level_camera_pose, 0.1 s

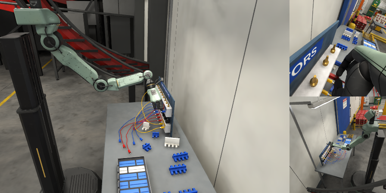R 122 689 1248, 26 96 7, 14 3 -99, 2, tips 19 41 129, 24 68 132, 8 54 76, -14 51 67. Base. Camera 885, 0 43 90, 100 -1 0
R530672562526596507514503401002t500500500i500500500m500500500r500500500 B500500500

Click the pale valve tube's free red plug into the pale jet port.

R524668561526596507512504401009t501494500i500507499m500500503r500499502
